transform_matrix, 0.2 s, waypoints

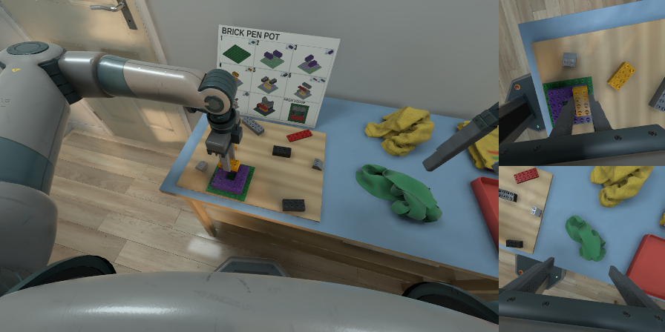R 369 -419 237, 0 0 -100, 0 -100 0, 128. L 466 93 54, 0 0 -100, 98 -21 0, 30. Camera 124 4 563, 55 4 -84, 7 -100 0
right matrix: 1.000 -0.001 -0.002 0.369 -0.001 -1.000 0.000 -0.419 -0.002 0.000 -1.000 0.237; gripper: 0.128
left matrix: 0.211 0.977 0.001 0.466 0.977 -0.211 0.004 0.093 0.004 0.000 -1.000 0.054; gripper: 0.030

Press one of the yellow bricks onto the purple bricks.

right matrix: 1.000 -0.001 -0.001 0.369 -0.001 -1.000 -0.001 -0.420 -0.001 0.001 -1.000 0.236
left matrix: 0.211 0.977 0.002 0.466 0.977 -0.211 0.002 0.094 0.002 0.001 -1.000 0.052; gripper: 0.020
